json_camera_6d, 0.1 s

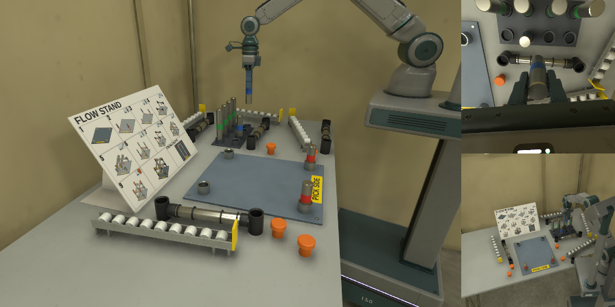R 77 -291 1154, 0 90 43, 18 -42 89, 27. Base. Camera 1227, 0 -90 -43
{"arm": {"position": [0.077, -0.291, 1.154], "rotation": [-0.984, -0.073, 0.160, 0.176, -0.425, 0.888], "gripper": 0.027}, "base": [0.000, 0.000, 0.000]}

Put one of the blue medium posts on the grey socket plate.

{"arm": {"position": [0.078, -0.291, 1.154], "rotation": [-0.984, -0.075, 0.160, 0.177, -0.425, 0.888], "gripper": 0.018}, "base": [-0.023, -0.001, 0.107]}
